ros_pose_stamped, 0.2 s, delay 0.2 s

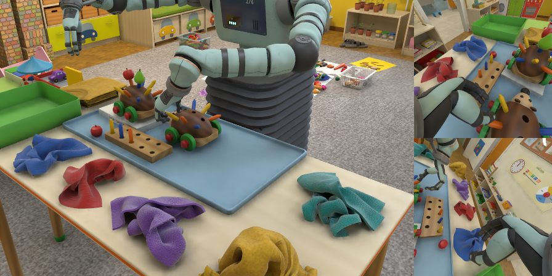R 638 -215 267, -1 0 -100, 77 64 0, 32, tips 13 17 105, 20 61 105, 5 62 106. L 551 80 117, -58 -22 -78, -76 50 42, 26, tips 13 -20 105, 20 -58 105, 5 -59 105. Base. Camera 1284 852 609, -66 -58 -47, -65 76 -1
right_pose: {position: {x: 0.6385, y: -0.2149, z: 0.2666}, orientation: {x: -0.426, y: -0.905, z: 0.000, w: 0.004}}
right_gripper: {position: 0.0317}
right_thumb: {thumb_x: 0.0127, thumb_y: 0.0172, thumb_z: 0.1047}
right_index: {index_x: 0.0201, index_y: 0.0615, index_z: 0.1052}
right_middle: {middle_x: 0.0051, middle_y: 0.0615, middle_z: 0.1058}
left_pose: {position: {x: 0.5508, y: 0.0805, z: 0.1174}, orientation: {x: 0.498, y: -0.802, z: -0.063, w: 0.326}}
left_gripper: {position: 0.0255}
left_thumb: {thumb_x: 0.0127, thumb_y: -0.0202, thumb_z: 0.1046}
left_index: {index_x: 0.0198, index_y: -0.0581, index_z: 0.1050}
left_middle: {middle_x: 0.0049, middle_y: -0.0586, middle_z: 0.1049}
base: {forward: 0.0000, left: 0.0000, turn_left: 0.000}

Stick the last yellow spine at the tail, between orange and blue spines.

right_pose: {position: {x: 0.6385, y: -0.2157, z: 0.2664}, orientation: {x: -0.426, y: -0.905, z: 0.000, w: 0.004}}
right_thumb: {thumb_x: 0.0129, thumb_y: 0.0173, thumb_z: 0.1047}
right_index: {index_x: 0.0201, index_y: 0.0608, index_z: 0.1051}
right_middle: {middle_x: 0.0051, middle_y: 0.0616, middle_z: 0.1057}
left_pose: {position: {x: 0.5965, y: -0.0155, z: 0.1326}, orientation: {x: 0.443, y: -0.883, z: -0.029, w: 0.153}}
left_gripper: {position: 0.0253}
left_thumb: {thumb_x: 0.0128, thumb_y: -0.0204, thumb_z: 0.1046}
left_index: {index_x: 0.0198, index_y: -0.0577, index_z: 0.1050}
left_middle: {middle_x: 0.0049, middle_y: -0.0587, middle_z: 0.1049}
base: {forward: 0.0000, left: -0.0002, turn_left: 0.000}
